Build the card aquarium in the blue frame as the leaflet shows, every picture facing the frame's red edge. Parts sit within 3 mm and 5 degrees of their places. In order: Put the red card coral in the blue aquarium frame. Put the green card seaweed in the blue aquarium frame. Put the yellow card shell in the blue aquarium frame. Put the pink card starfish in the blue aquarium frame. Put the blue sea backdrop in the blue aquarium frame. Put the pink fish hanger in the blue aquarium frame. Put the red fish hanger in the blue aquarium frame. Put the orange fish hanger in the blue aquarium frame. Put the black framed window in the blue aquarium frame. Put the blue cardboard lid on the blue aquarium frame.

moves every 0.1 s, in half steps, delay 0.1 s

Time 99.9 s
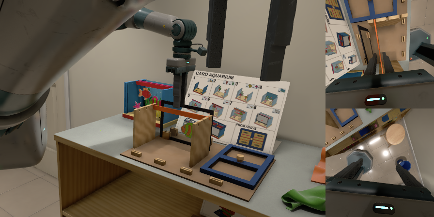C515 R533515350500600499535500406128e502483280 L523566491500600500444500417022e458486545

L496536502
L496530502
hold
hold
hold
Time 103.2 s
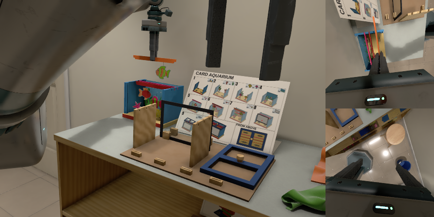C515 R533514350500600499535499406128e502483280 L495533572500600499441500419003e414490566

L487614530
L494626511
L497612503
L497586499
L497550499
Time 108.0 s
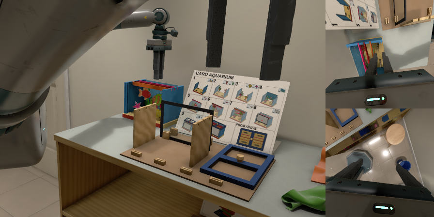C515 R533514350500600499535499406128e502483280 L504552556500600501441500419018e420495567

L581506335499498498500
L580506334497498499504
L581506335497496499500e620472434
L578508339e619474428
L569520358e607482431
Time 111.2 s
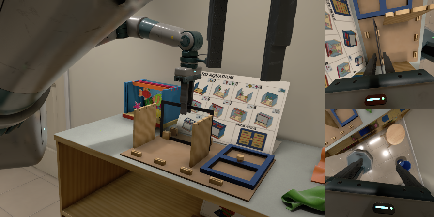C515 R533515350500600499535500406128e502483280 L531575503500600500444500417024e460494548

L497504499
L498500501500500500476
hold
hold
hold
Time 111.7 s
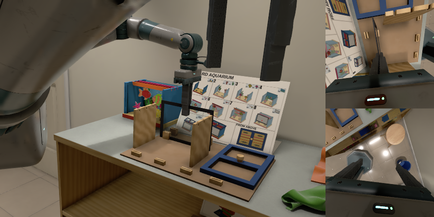C515 R533515350500600499535500406128e502483280 L531577503500600500444500417002e460495548

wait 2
L498482501e499486494
L498460501
L496420502
L494386505
L480364524
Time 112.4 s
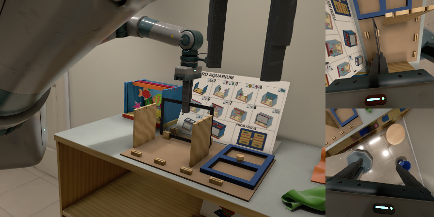C515 R533515350500600499535500406128e502483280 L531572503500600500444500417002e459493548

L465356549
L442372584500502500500e419456530
L423394610
L410416629
L402426637
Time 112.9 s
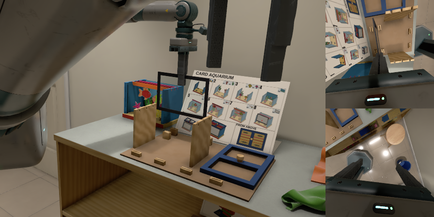C515 R533515349500600499535500406128e502483280 L524547513501600500443501418002e447483551

L401430640501502502500e390506548
L401430640e394508542
L401430640501504502500e399508535
L401432640e408512529
L403434639e416512523
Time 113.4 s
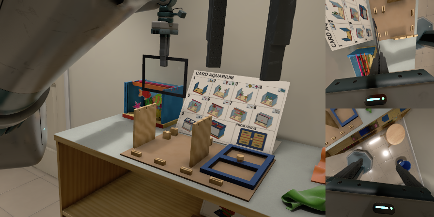C515 R533514350500600499535500406128e502483280 L506533540501600500442500419002e425484561

L407440633e423500513
L420464614e434502510
L434494592503502501500e446510512
L458524561
L475538536
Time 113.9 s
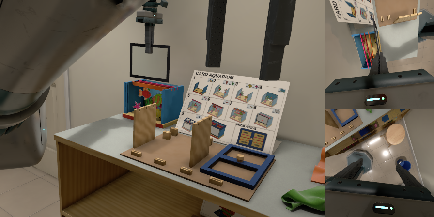C515 R533514350500600499535499406128e502483280 L490524564501600499441500419002e409486565

L488534517
hold
L497506499
hold
hold
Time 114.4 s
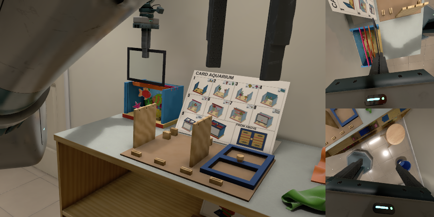C515 R533514350500600499535499406128e502483280 L487530569500600500440500420002e406489567

hold
hold
hold
hold
L498498496
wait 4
L499502498
L498508496
L497512497
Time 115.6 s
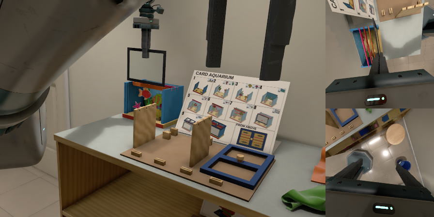C515 R533514350500600499535499406128e502483280 L487530568500600500440500420002e406489567

L497512499
L497510499
L497510499
L497510499
L497510499
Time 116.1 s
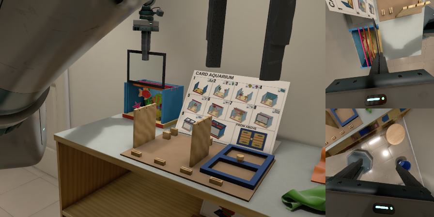C515 R533514350500600499535499406128e502483280 L487533568500600500440500420002e406491567

L499508498
hold
L499502498
hold
hold
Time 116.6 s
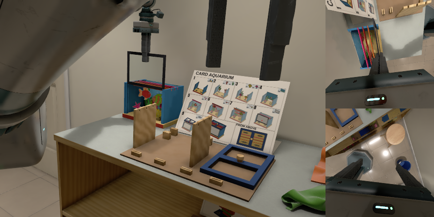C515 R533514350500600499535499406128e502483280 L487534568500600500440500420002e405492568

hold
L497516499
L497536499
L497566499
L497586499e490532511
L497600499e488536512
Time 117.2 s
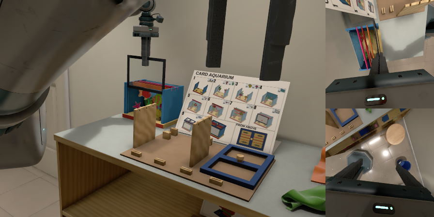C515 R533514350500600499535499406128e502483280 L487540568500600500440500420002e405494568

L497604499e490536511
L497606499
L497606499
L497598499
L499586498
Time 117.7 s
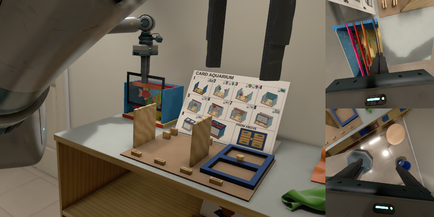C515 R533514350500600499535499406128e502483280 L487561568500600500441500420002e402501571

L499566498
L499544498
L497524499
hold
hold
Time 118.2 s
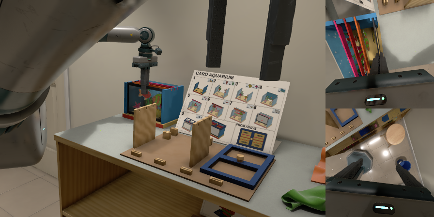C515 R533514350500600499535499406128e502483280 L487572568500600500441500420002e402506572

hold
hold
L499500498500500500514
L499500498500500500512
hold
L497498499
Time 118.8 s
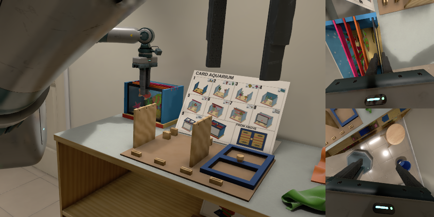C515 R533514350500600499535499406128e502483280 L487573568500600500441500420014e402507572

L497488499
L497472499
L499446498e506476495
L502416495e509464491
L513406481500500500505
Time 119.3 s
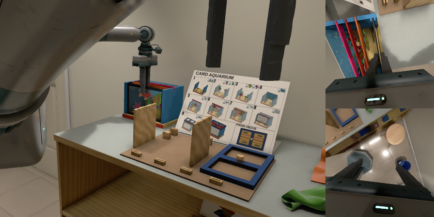C515 R533514350500600499535499406128e502483280 L487570568500600500441500420014e402506572

L528418461
L552446432
L577474403
L595496382500498500504e609452470
L606506366
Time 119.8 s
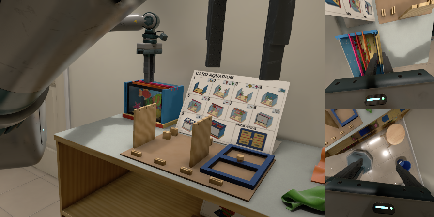C515 R533514350500600499535499406128e502483280 L494556560500600500441500420019e409498569

L609510362500498500504
L610510360
L611510359499498498503e637468439
L611512359e638474432
L610512360499498498504e639478423
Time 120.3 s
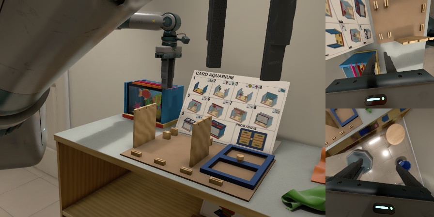C515 R533514350500600499535499406128e502483280 L515558534499600501442500419030e434490561

L610512362e637484415
L610512362499500498503e636490407
L612512361e632496398
L612512361499500498504
L612512361499498498500
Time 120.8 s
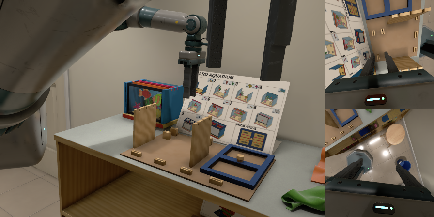C515 R533515350500600499535499406128e502483280 L536561507499600501442500418037e460486544

L610512362499498498504
L610512362
L606522366499498498505
L602536372
L591560386e584554371
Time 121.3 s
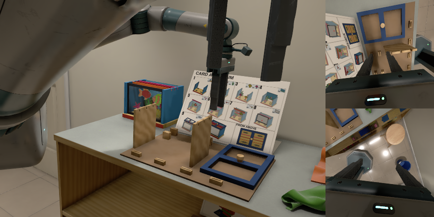C515 R533515349500600499535499406128e502483280 L558563480499600500443500418050e483489520

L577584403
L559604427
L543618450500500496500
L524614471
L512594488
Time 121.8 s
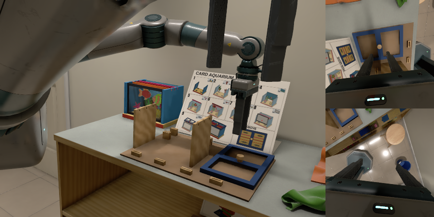C515 R533515349500600499535499406128e502482280 L573579461499600500444499417050e497501499

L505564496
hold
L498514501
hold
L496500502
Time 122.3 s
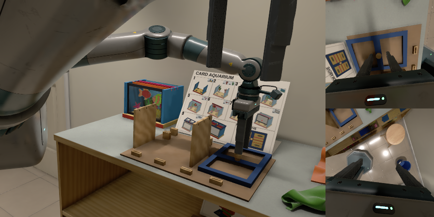C515 R533515350500600499535500406128e502482280 L575592459500600500444500417050e500509497

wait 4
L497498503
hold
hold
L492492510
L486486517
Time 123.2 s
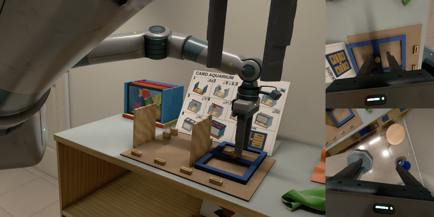C515 R533515350500600499535500406128e502482280 L575593460500600500444500417050e499509497

L477480532
L473482541
L476494535
L483510525
L492516510
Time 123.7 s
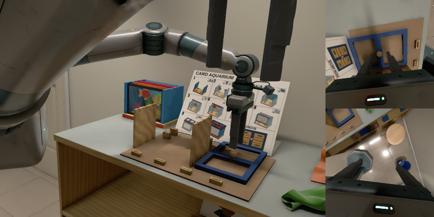C515 R533514350500600499535500406128e502482280 L571590465501600500444500417050e497506504

hold
L496504502
hold
hold
hold
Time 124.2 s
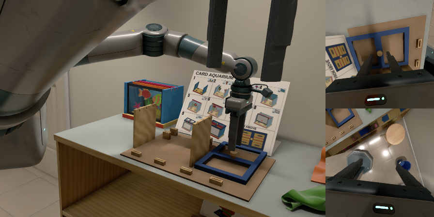C515 R533515349500600499535500406128e502483280 L571593466500600500444500417050e496507505

L498508501
L498520501
L498534501
L498542501
L496540502
L496534500
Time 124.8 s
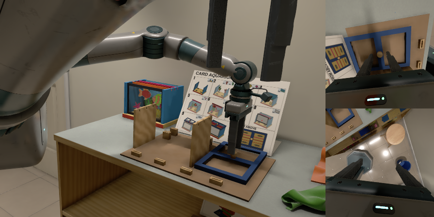C515 R533515350500600499535500406128e502482280 L571597466500600500444500417050e497510505

hold
L498508501
hold
L498500501500500500460
L496498502500500500460
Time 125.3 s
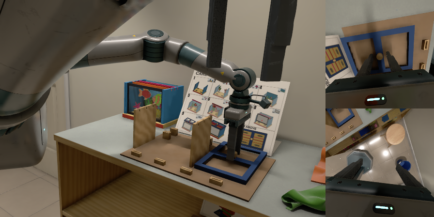C515 R533515350500600499535500406128e502482280 L571601466500600500444500417050e497512505

L496498502500500500460
L496498502500500500490
L498498501500500500490
L498498501500500500490
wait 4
L496480502
L496458502
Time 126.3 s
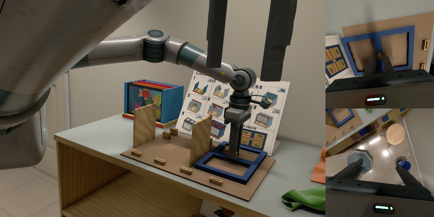C515 R533515350500600499535500406128e502482280 L571601466500600500444500417022e497512505

L498418501
L497382499
L497350499e484424490
L496330502e483412481
L495320502
